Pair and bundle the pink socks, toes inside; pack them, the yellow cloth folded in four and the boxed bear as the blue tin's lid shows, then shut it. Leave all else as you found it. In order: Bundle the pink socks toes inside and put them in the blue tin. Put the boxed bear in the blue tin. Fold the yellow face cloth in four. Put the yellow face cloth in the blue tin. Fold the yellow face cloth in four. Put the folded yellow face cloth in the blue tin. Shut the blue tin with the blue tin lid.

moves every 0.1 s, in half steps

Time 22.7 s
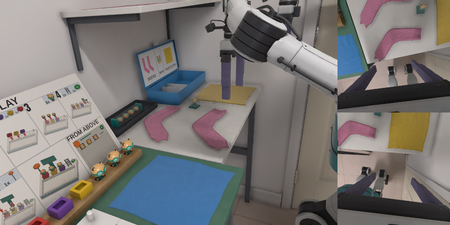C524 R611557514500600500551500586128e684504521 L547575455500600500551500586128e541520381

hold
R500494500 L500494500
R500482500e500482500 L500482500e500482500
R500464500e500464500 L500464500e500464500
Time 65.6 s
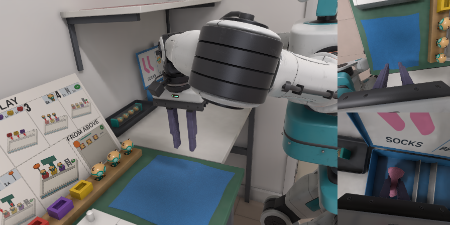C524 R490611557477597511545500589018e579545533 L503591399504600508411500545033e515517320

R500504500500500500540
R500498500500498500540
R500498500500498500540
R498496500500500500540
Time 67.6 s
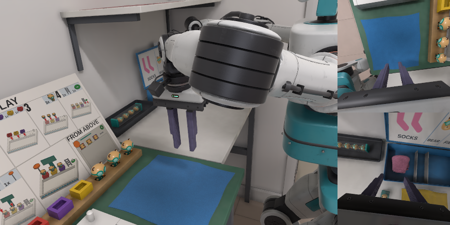C524 R504590539471594517549499587074e597537544 L503591399504600508411500545033e515517320

R556508430501506506500
R561518437501506504500
R562528449500504502500
R540522468
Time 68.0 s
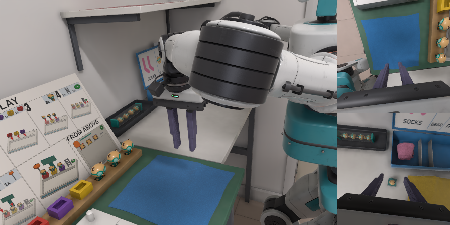C524 R517593526468592521553500585074e605539547 L503591399504600508411500545033e515517320

R512510489498500499497
R500502498
R498500500500500500497
R500500500
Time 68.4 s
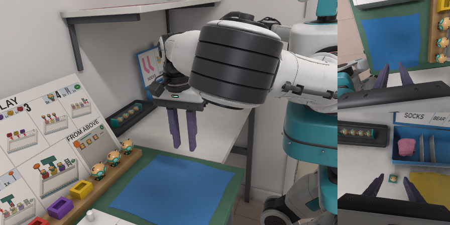C524 R519594525468593520553500585071e606539547 L503591399504600508411500545033e515517320

hold
hold
R499518502500500500497
R499536502500502500494
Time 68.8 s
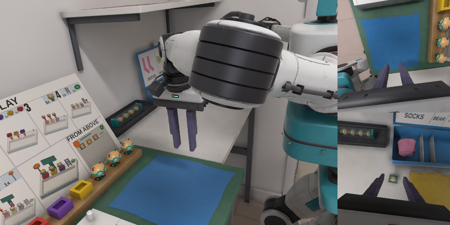C524 R519596525468593520553500585068e606540547 L503591399504600508411500545033e515517320

R499538502
R498530500500500500497
R498526500500502500500
R498524500500502500484
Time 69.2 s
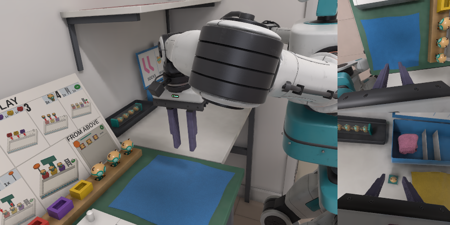C524 R519603525469593521554500584062e606543547 L503591399504600508411500545033e515517320

R499516502
R499506502500500500484
R500502500
R500504500
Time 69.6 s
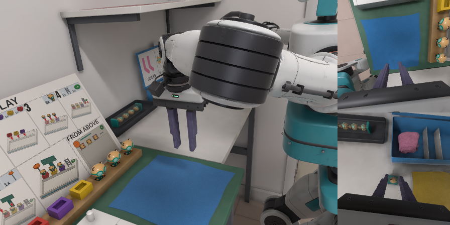C524 R518605525469593521554500584039e606543547 L503591399504600508411500545033e515517320

hold
hold
R502460500501494506500
R502418501504486509500
R499404515506484509500
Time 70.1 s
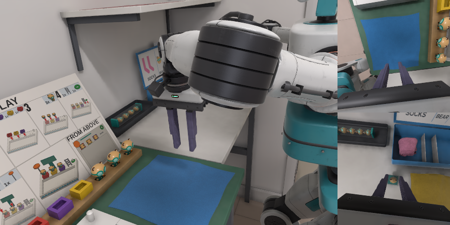C524 R519596525464591520550500587039e608541548 L503591399504600508411500545033e515517320

R494420534506486507500
R486452563503492505500
R481482586
R477496598
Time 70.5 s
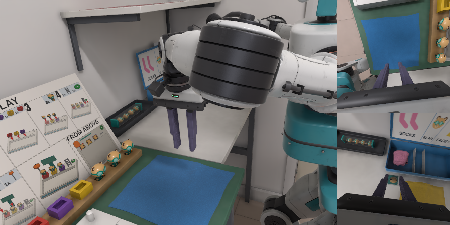C524 R516585538459589520544500590039e613538549 L503591399504600508411500545033e515517320

R477500598
R477500596
R477500596
R477500596e483492496
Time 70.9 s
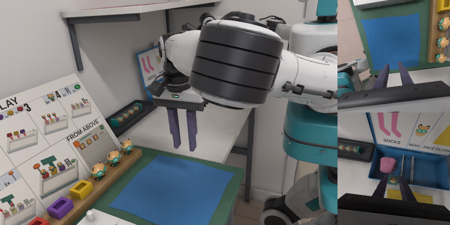C524 R511585559459589520544500590039e612539549 L503591399504600508411500545033e515517320

R479502595e478494495
R480516585499502496500
R483536568496502493500
R490554537496500491500
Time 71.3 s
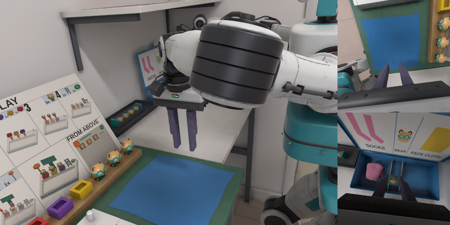C524 R507588578462591518544501590039e604539547 L503591399504600508411500545033e515517320

R497562513498500490500
R498556500
R500544498
R502536500
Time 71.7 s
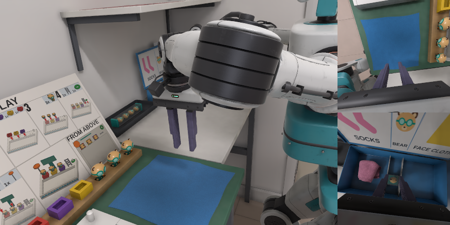C524 R507600579466593517544500590039e601543546 L503591399504600508411500545033e515517320

R500528500500500500510
R500516500500500500505
R500504498500500500519
R500500500
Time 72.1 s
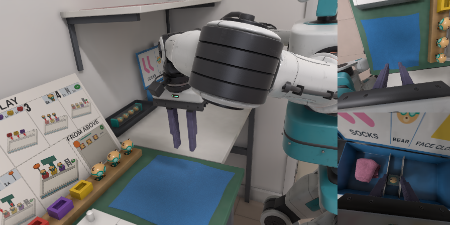C524 R507604579466593517544500590044e601544546 L503591399504600508411500545033e515517320

hold
R498496500
hold
hold
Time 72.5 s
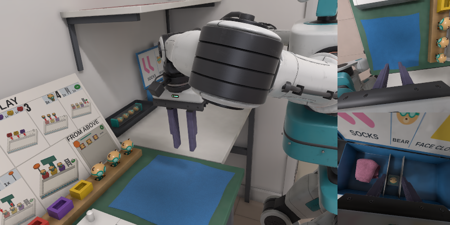C524 R506604579466593517544500590058e601544546 L503591399504600508411500545033e515518320

hold
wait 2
R513460493
R525424482500500498496
R544432461497502495500
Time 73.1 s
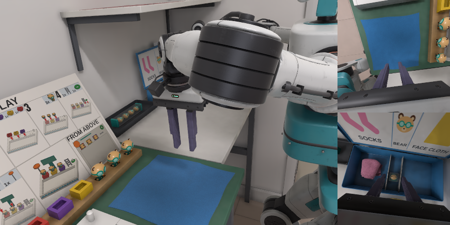C524 R510593576467593517545500590058e604541547 L503591399504600508411500545033e515517320

R560466439493502487491
R570492429492502483500
R570502422490502484495
R572506420490504484500
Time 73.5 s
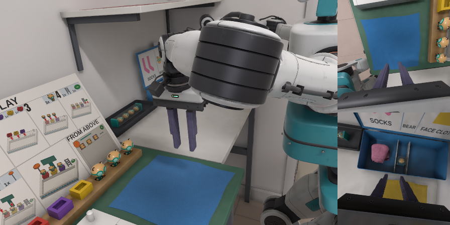C524 R525591561477597512546500589044e613539549 L503591399504600508411500545033e515518320

R574508421490504484494
R575516425490502482500
R576526429487502478494e530500503
R578542439486500475500
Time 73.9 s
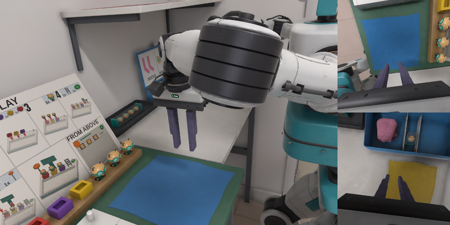C524 R541595545490599506548500588032e621539550 L503591399504600508411500545033e515517320

R575550452486500475500
R547536473490500484500
R516514490
hold
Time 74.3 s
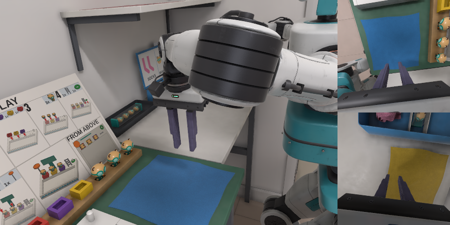C524 R549601540499600500548500588032e624541550 L503591399504600508411500545033e515517320

hold
R504526491
R510552483500498500500
R511554485500496500500
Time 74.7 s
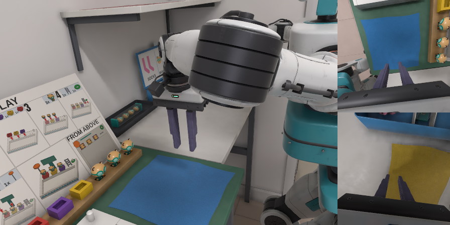C524 R551608538500600500547500588032e625542550 L503591399504600508411500545033e515517320

R506540490
R503530495
R501524498
R500512500
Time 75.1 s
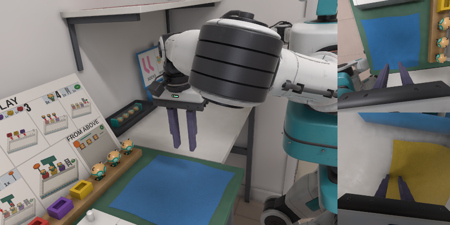C524 R551614537500600500546500589032e625545550 L503591399504600508411500545033e515517320

R500506502500500500490
R503506505
R504506509500500500490
R505506511
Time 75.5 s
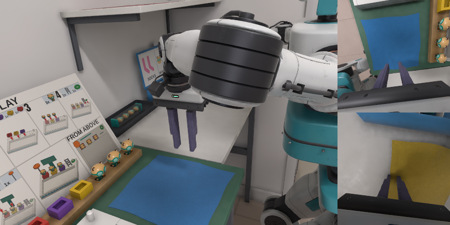C524 R552614538499600500546500589022e626545550 L503591399504600508411500545033e515517320

R507506511498500499490
R507506511500500498490
R506506509500500500494
R506506507500500500494
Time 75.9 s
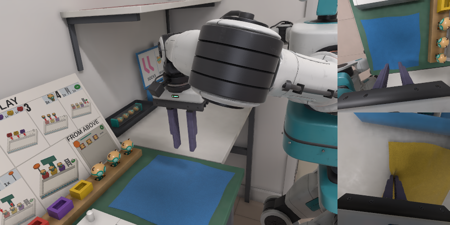C524 R553614540499600500546500589005e627545550 L503591399504600508411500545033e515517320

hold
hold
R486492466
R468478431500500498490
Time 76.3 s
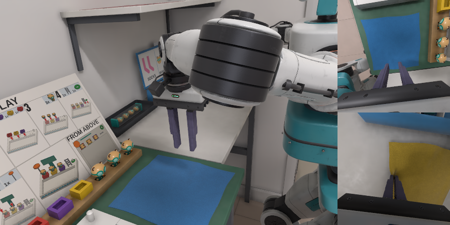C524 R551612535499600500546500589004e626545550 L503591400504600508411500545033e515517320

R457480413e436488496
R457488411
R457496411
R457498409
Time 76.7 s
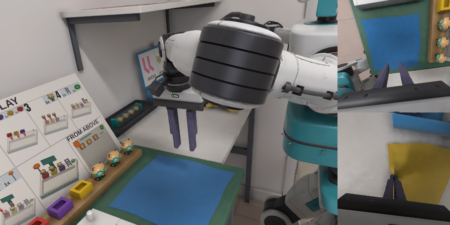C524 R541610515500600500546500589004e611543549 L503591399504600508411500545033e515518320

R459500409
R459500409
R457500409
R457500409
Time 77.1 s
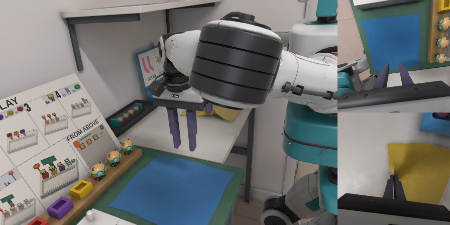C524 R532610495500600500546500589004e593544542 L503591399504600508411500545033e515518321

R457502411
R457502411
R457504413
R458506417
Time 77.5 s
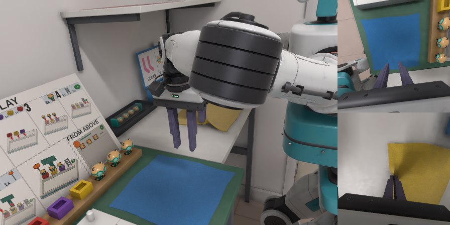C524 R522611476501600500546500589004e576545531 L503591399504600508411500545033e515518321

R460508425
R464508434500498502500
R471506447
R478504456
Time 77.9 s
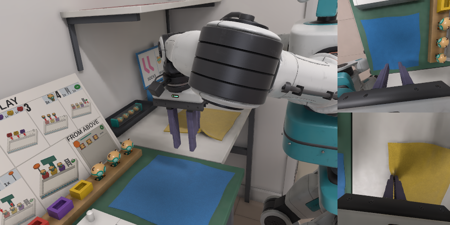C524 R515612463500600501545499589004e566545519 L503591399504600508411500545033e515518321

R482504465
R483504471498500500510
R487502478498500500507
R493500485500500500518
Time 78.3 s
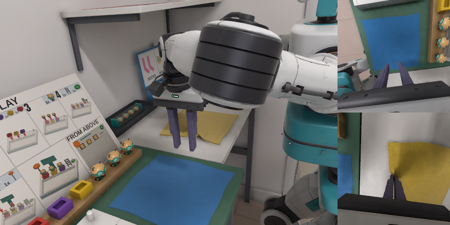C524 R512613457500600500545500589004e562546513 L503591399504600508411500545033e515518321

R495500489
R495502489500500502530
R493502489
R496494491500502500500
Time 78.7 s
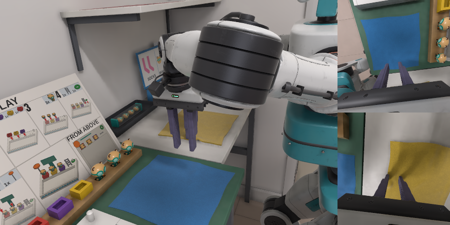C524 R511613454500600500545500589034e560546511 L503591399504600508411500545033e515518320

R497464497500516500500
R501436504500530500500
R510442516498536499500
R515464527498538499500
